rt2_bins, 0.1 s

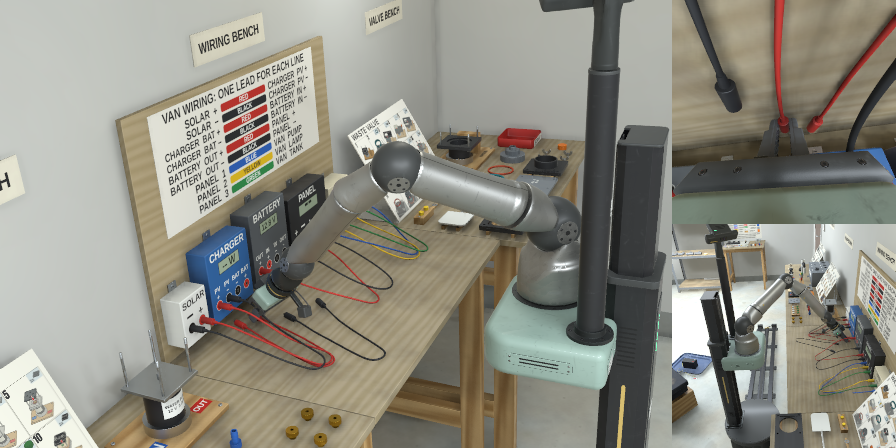R 694 172 17, 63 -11 -77, 18 98 0, 13. Base. Camera -273 1567 951, 43 -81 -39, -90 -44 -8

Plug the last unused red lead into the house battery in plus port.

0 122 129 139 128 128 128 255 128 128 128
